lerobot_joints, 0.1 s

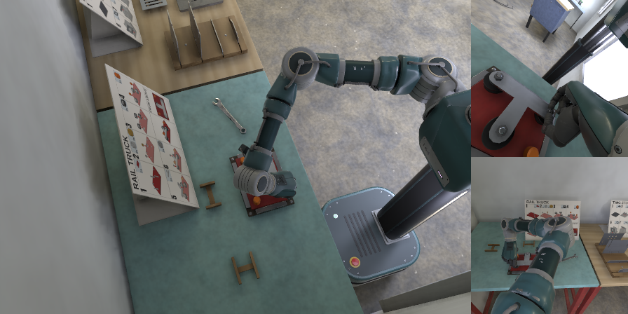R joints 90 27 -109 79 120 -96 -133, 478 -97 51, 2 -1 -100, -100 -3 -2, 1, tips 17 34 106, 18 57 108, 7 43 69, -10 40 61, -21 39 55. Torso joints 718. Base. Camera 730 291 1245, -12 -40 -91, -96 29 0
{"j1.pos": 89.9, "j2.pos": 26.7, "j3.pos": -109.2, "j4.pos": 79.1, "j5.pos": 120.2, "j6.pos": -95.8, "j7.pos": -133.0, "grip.pos": 1, "thumb_x.pos": 17.3, "thumb_y.pos": 34.3, "thumb_z.pos": 105.9, "index_x.pos": 18.4, "index_y.pos": 57.2, "index_z.pos": 107.8, "middle_x.pos": 6.7, "middle_y.pos": 43.4, "middle_z.pos": 68.8, "ring_x.pos": -10.0, "ring_y.pos": 40.0, "ring_z.pos": 61.1, "little_x.pos": -20.6, "little_y.pos": 39.1, "little_z.pos": 55.4, "t1.pos": 718.2, "forward.pos": 0.0, "left.pos": 0.0, "turn_left.pos": 0.0}

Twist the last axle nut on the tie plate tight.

{"j1.pos": 89.0, "j2.pos": 33.0, "j3.pos": -107.7, "j4.pos": 81.0, "j5.pos": 126.3, "j6.pos": -85.2, "j7.pos": -114.7, "grip.pos": 0, "thumb_x.pos": 18.5, "thumb_y.pos": 42.0, "thumb_z.pos": 102.5, "index_x.pos": 19.8, "index_y.pos": 49.4, "index_z.pos": 104.2, "middle_x.pos": 6.7, "middle_y.pos": 43.4, "middle_z.pos": 65.8, "ring_x.pos": -10.0, "ring_y.pos": 41.0, "ring_z.pos": 58.2, "little_x.pos": -20.6, "little_y.pos": 39.1, "little_z.pos": 53.4, "t1.pos": 719.4, "forward.pos": 0.0, "left.pos": 0.0, "turn_left.pos": 0.0}
